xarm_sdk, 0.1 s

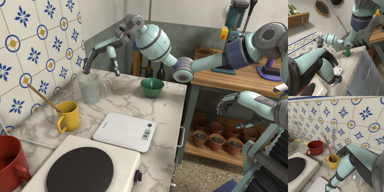R 580 -505 238, 29 42 -86, 83 -56 0, 96, tips 15 -12 123, 21 105 124, 4 106 125, -13 107 122. L 327 -120 220, 3 -42 -91, -8 90 -42, 36, tips 15 -21 124, 22 -72 126, 4 -73 126, -12 -73 122. Camera 768 108 567, -43 -70 -56, -87 49 5
right.set_servo_cartesian([579.9, -505.3, 237.7, 179.7, -30.7, 56.1])
right.set_gripper_position(850)
right.move_thumb(14.8, -12.3, 123.0)
right.move_index(21.2, 105.4, 123.9)
right.move_middle(3.8, 106.1, 125.1)
right.move_ring(-12.5, 106.7, 121.7)
left.set_servo_cartesian([326.8, -120.2, 219.7, -155.2, -0.4, -175.4])
left.set_gripper_position(322)
left.move_thumb(15.2, -21.2, 124.3)
left.move_index(21.5, -72.4, 125.5)
left.move_middle(4.4, -72.8, 125.6)
left.move_ring(-12.5, -73.1, 121.5)

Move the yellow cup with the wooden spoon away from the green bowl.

right.set_servo_cartesian([579.1, -504.6, 238.9, 179.7, -30.6, 56.1])
right.set_gripper_position(845)
right.move_thumb(14.9, -12.3, 122.8)
right.move_index(20.6, 106.2, 123.9)
right.move_middle(3.8, 106.6, 125.0)
left.set_servo_cartesian([327.1, -120.3, 219.6, -155.3, -0.4, -175.3])
left.set_gripper_position(325)
left.move_thumb(15.0, -21.4, 124.3)
left.move_middle(4.4, -72.9, 125.6)
left.move_ring(-12.5, -73.0, 121.5)
